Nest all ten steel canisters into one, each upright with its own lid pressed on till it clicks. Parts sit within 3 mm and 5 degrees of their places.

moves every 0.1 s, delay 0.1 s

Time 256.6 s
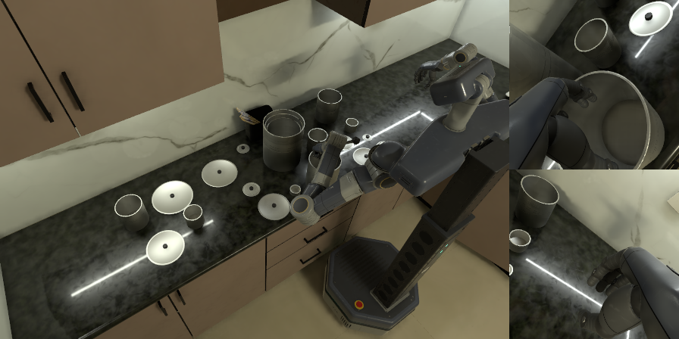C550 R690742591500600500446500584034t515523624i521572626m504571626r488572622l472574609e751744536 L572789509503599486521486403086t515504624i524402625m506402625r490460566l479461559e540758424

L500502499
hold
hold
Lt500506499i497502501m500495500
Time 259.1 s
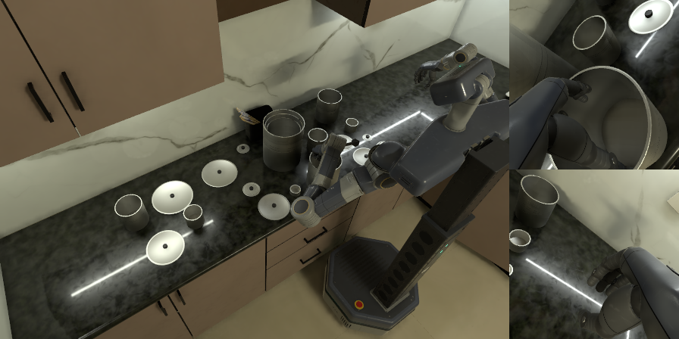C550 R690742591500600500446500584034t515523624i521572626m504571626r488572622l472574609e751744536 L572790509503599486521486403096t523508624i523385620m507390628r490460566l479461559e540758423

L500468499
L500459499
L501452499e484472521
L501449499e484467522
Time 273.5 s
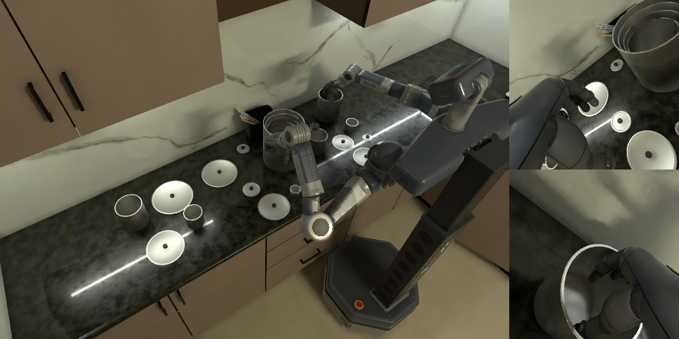C550 R596791627505600492446510584071t515506627i521578626m504607628r486604622l473580609e673742566 L518742481501600500553499415069t515495624i524411625m506411625r490460566l479461560e544738397

R520459476500498500500
R524459471500498500500
R524459469500497500500
R521459468499497500500e523490503
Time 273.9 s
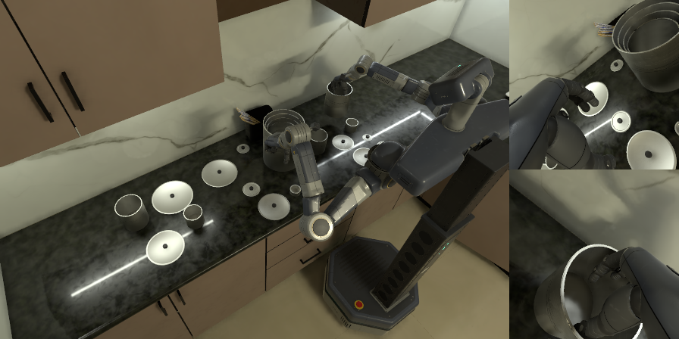C550 R605774616505600493444509583072t515505626i521578626m504607628r486604622l473580609e686739569 L518742480501600500553500415069t515495624i524411625m506411625r490460566l479461560e544738397

R514458467499497500500e516486503
R507457466500497500500e506481504
R501456464500497499500
R496456464499497500500
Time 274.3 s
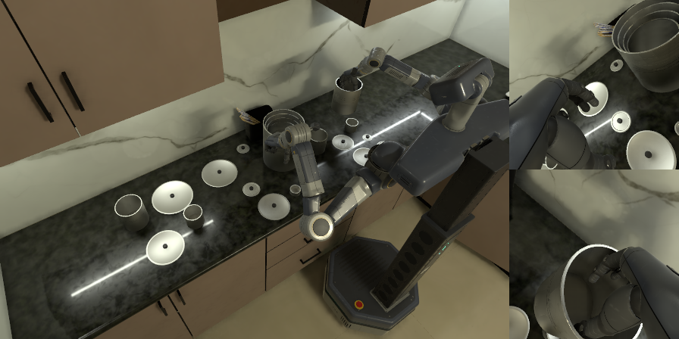C550 R610756602506600493441509580072t515506626i521578626m504607628r486604622l473580609e694734570 L518742480501600500553499415069t515495624i524411625m506411625r490460566l479461560e544738397

R491457465499497500500
R488457465500497500500
R485458466500497500500e478472501
R485461468e477470498
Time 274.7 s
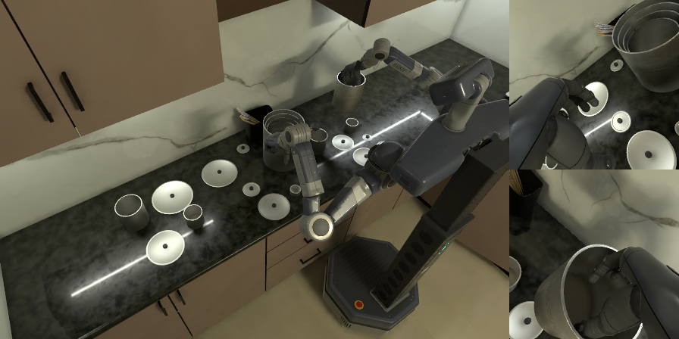C550 R605738586506600493437509577072t515505626i521578626m504607628r486604622l473580609e689725571 L518742480501600500553499415069t515495624i524411625m506411625r490460566l479461560e544738397

R486466472500499500500 Le500500499
R488472477500498500500
R492479484 L502499499500499501500
R496488490
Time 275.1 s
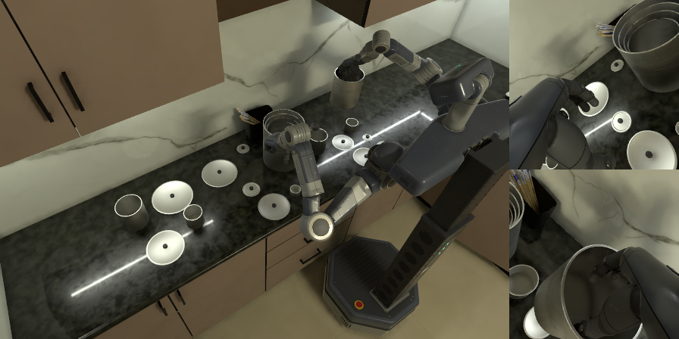C550 R599725575507600493436510576072t515506626i521578626m504607628r486604622l473580609e680713570 L518742480501600500554500416069t515495624i524411625m506411625r490460566l479461560e544737397

R499493496e499495499
Re502498500
hold
hold
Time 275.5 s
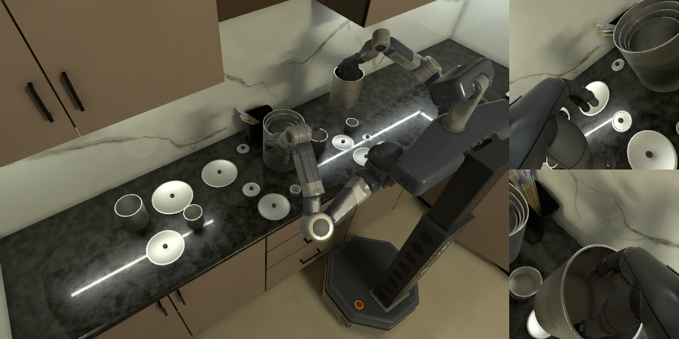C550 R598723574506600492435510576072t515506626i521578626m504607628r486604622l473580609e678710569 L518742480500600500554500416069t515495624i524411625m506411625r490460566l479461560e544737397

hold
B499504499
B498510496
B497517493
B495524491
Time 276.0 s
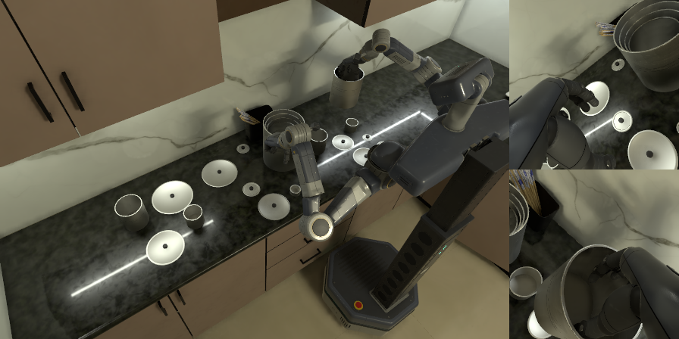C550 R597723573506600492436510576072t515506626i521578626m504607628r486604622l473580609e677710568 L517742480500600500554500416069t515495624i524411625m506411625r490460566l479461560e542737396

B494531489
B493538486
B492543484
B491548483
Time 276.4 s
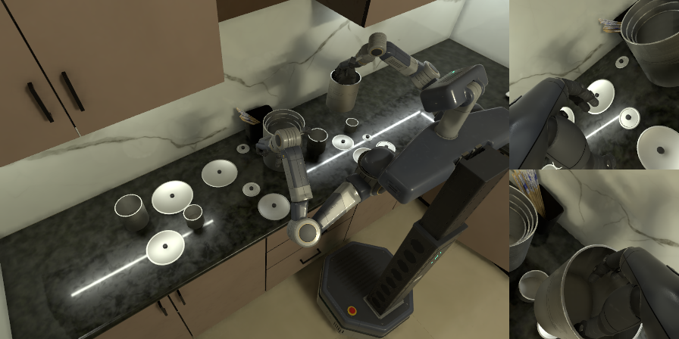C550 R592723565506600492438510578072t515506626i521578626m504607628r486604622l473580609e671710558 L508742475500600500551500414069t515495624i524411625m506411625r490460566l479461560e531737391

B491552481
B490556479
B489559478
L500499499 B489561478
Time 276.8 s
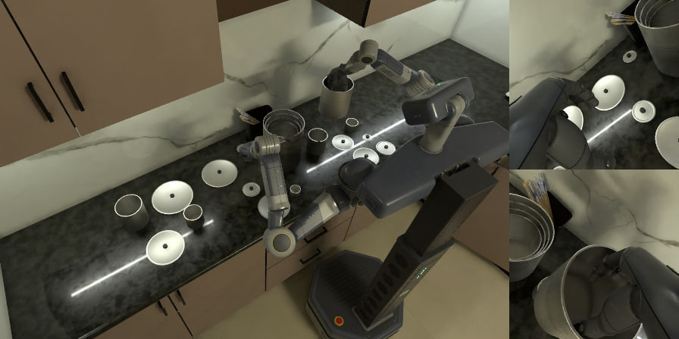C550 R581723554505600492443510582072t515506626i521578626m504607628r486604622l473580609e660710541 L492742469500600500546500411069t515495624i524411625m506411625r490460566l479461560e510737383

B489562477
B489563477
B489563477
B489561477
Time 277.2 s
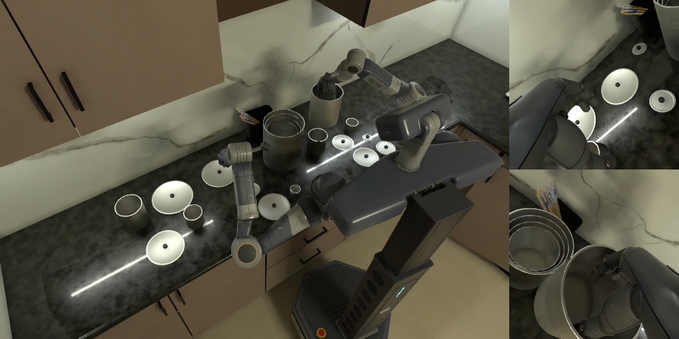C550 R567723540505600492449510586072t515506627i521578626m504607628r486604622l473580609e645710522 L473742461500600500539500408069t515495624i524411625m506411625r490460566l479461560e484737375

B489559478
B490557479
B491553480
B491549482
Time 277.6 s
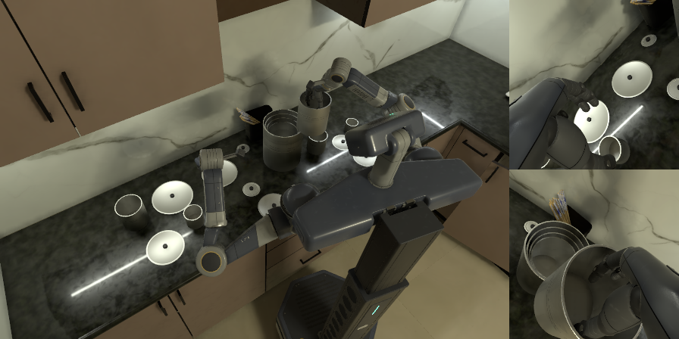C550 R553723528505600491455510589072t515506626i521578626m504607628r486604622l473580609e630710505 L454742456500600500533500406069t515495624i524411625m506411625r490460566l479461560e459737369

B491544484
B493538486
B494532488
B495526491
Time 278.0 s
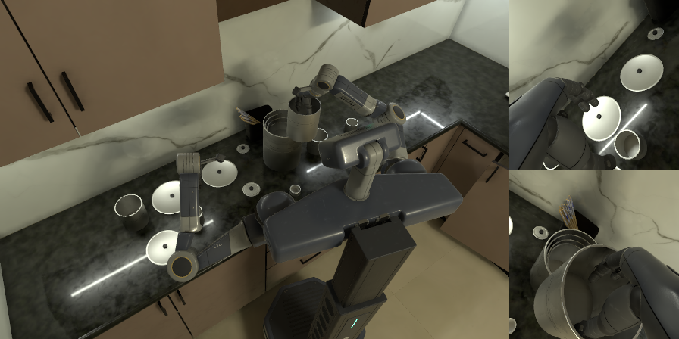C550 R542723519504600491460510591072t515506626i521578626m504607628r486604622l473580609e618710493 L439742453500600500528500404069t515495624i524411625m506411625r490460566l479461560e441737366

B496519493
B498512495
B499505498
hold
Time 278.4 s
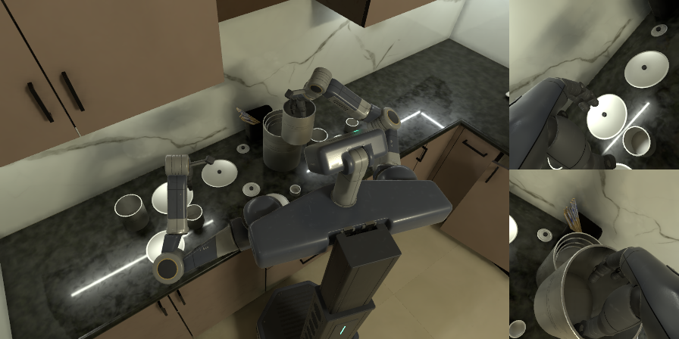C550 R537723516504600491462510592072t515506626i521578626m504607628r486604622l473580609e613710487 L432742452500600500526500403069t515495624i524411625m506411625r490460566l479461560e432737364

hold
hold
hold
hold
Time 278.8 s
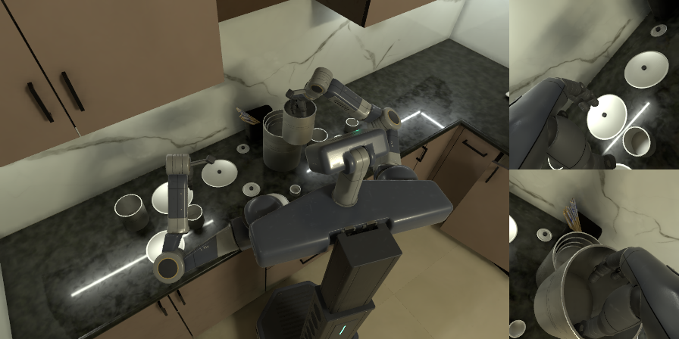C550 R538723516504600491462510592072t515506626i521578626m504607628r486604622l473580609e613710487 L433742452500600500526500403069t515495624i524411625m506411625r490460566l479461560e432737364

hold
hold
hold
R499500508
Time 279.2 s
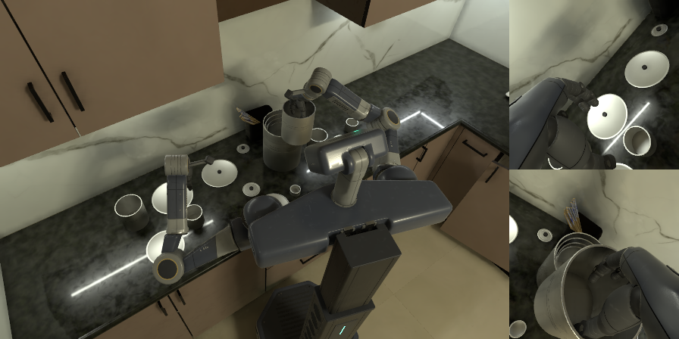C550 R537723516504600491462510592072t515506627i521578626m504607628r486604622l473580609e612710487 L432742452500600500526500403069t515495624i524411625m506411625r490460566l479461560e432737364

R495503518
R491506528
R490507536
R488508541
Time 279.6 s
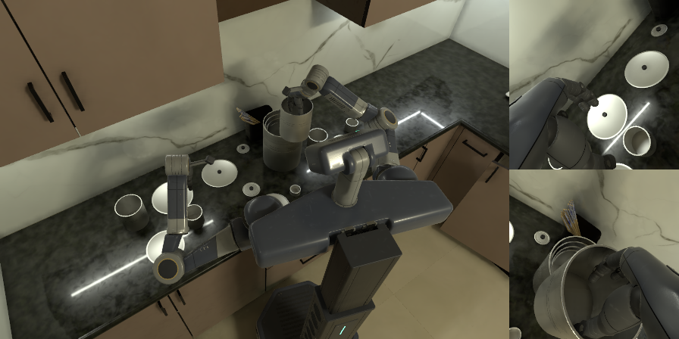C550 R535725523504599491462510592072t515505626i521578626m504607628r486604622l473580609e609711488 L433742452500600500526500403069t515495624i524411625m506411625r490460566l479461560e432737364

R488509543e478497499
R490508538
R492504530
R494502520502500501500
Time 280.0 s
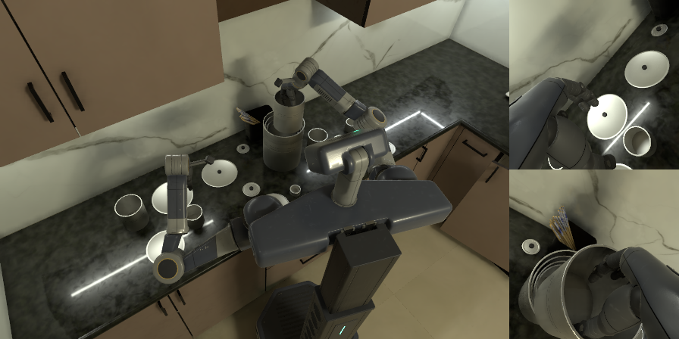C550 R529729542504599490462511592072t515506627i521578626m504607628r486604622l473580609e599710488 L432742452500600500526500403069t515495624i524411625m506411625r490460566l479461560e432737364

R497501512
R500499505
hold
hold
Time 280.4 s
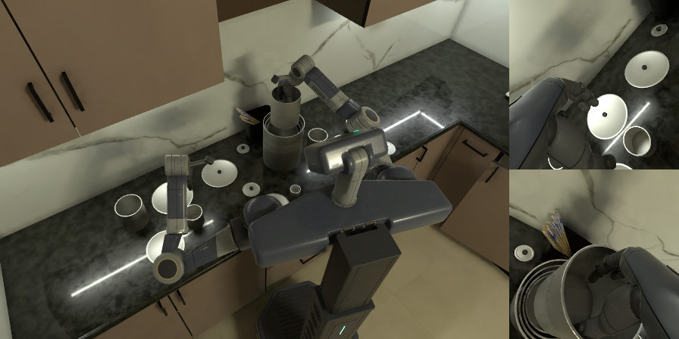C550 R527731549504600491462510592072t515506626i521578626m504607628r486604622l473580609e594709487 L432742452500600500526500403069t515495624i524411625m506411625r490460566l479461560e432737364

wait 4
R501498498
hold
hold
hold
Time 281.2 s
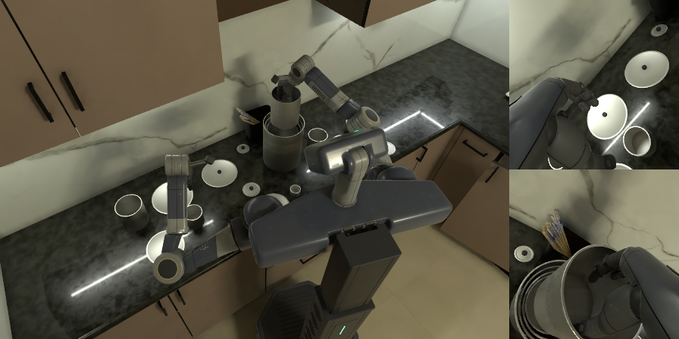C550 R527730549503600491462509592072t515506627i521578626m504607628r486604622l473580609e594709487 L433742452500600500526500403069t515495624i524411625m506411625r490460566l479461560e432737364

R500507502
R500517504
R501527502
R501532500
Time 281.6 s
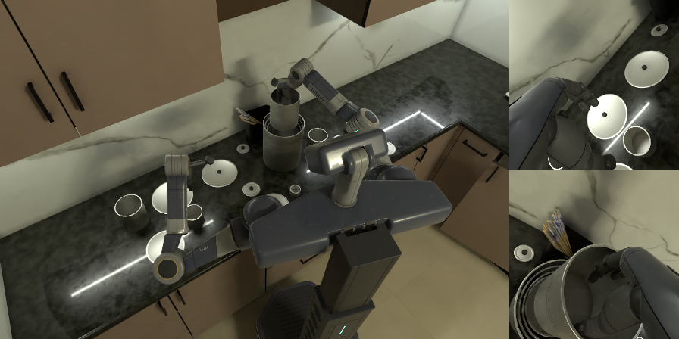C550 R526736550503600491462509592072t515506627i521578626m504607628r486604622l473580609e594711487 L432742452500600500526500403069t515495624i524411625m506411625r490460566l479461560e432737364

R502530499e507515502
R502524499
R502518498
R502516498
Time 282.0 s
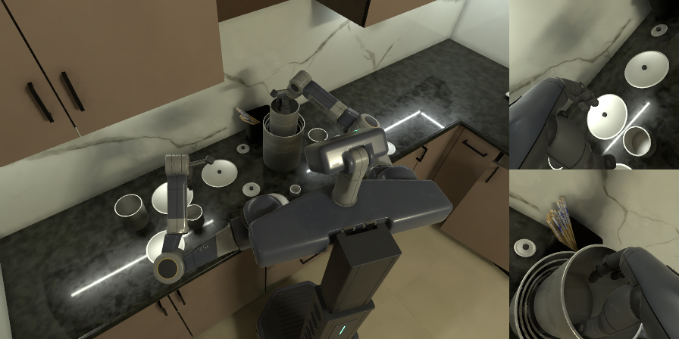C550 R526749550503600491462509592072t515506627i521578626m504607628r486604622l473580609e597719488 L433742452500600500526500403069t515495624i524411625m506411625r490460566l479461560e432737364

R501517499
R501521499
R501529498
R501535498501500500500
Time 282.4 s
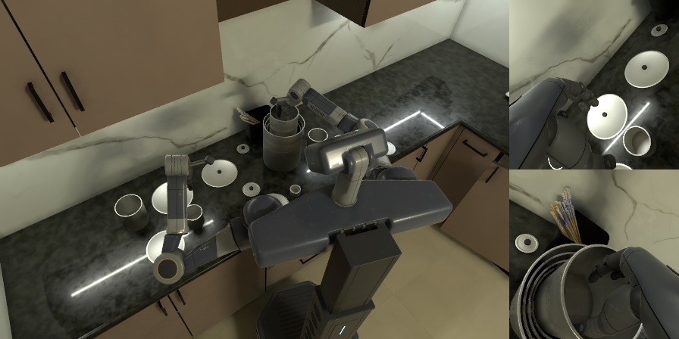C550 R526759550503600492462509592072t515506626i521578626m504607628r486604622l473580609e598724488 L432742452500600500526500403069t515495624i524411625m506411625r490460566l479461560e432737364

R502540498
R502541498e502519498
R502540498e501516498
R501538499
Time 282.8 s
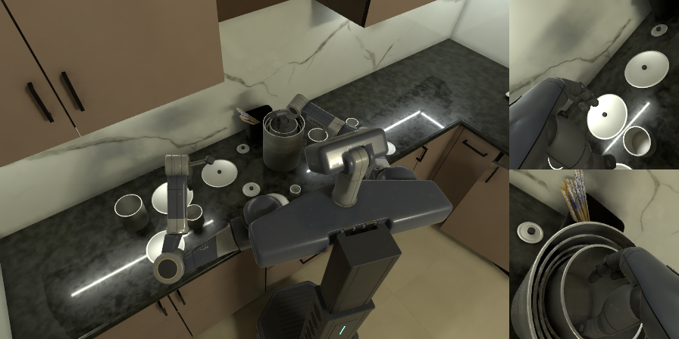C550 R526777550504600492462509592072t515506627i521578626m504607628r486604622l473580609e600734487 L433742452500600500526500403069t515495624i524411625m506411625r490460566l479461560e432737364

R501532499
R501524498
R501516499
R501510499
